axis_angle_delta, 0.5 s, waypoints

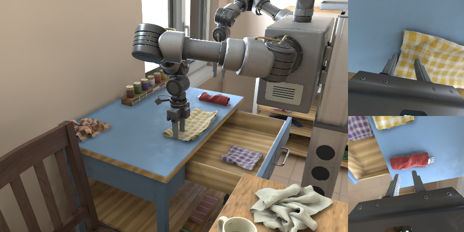R 433 -219 911, 0 1 -100, 100 0 0, 32. L 427 209 787, 0 -3 -100, 1 -100 3, 46. Base. Camera -115 1179 1385, 46 -78 -43, -87 -50 -1

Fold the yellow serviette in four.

right position: 0.1 0.1 0.0; rotation: -0.73 -0.19 0.66 0.7
left position: 0.0 -0.2 0.0; rotation: -0.66 -0.70 0.26 0.3
base: 0.0 0.0 0.0
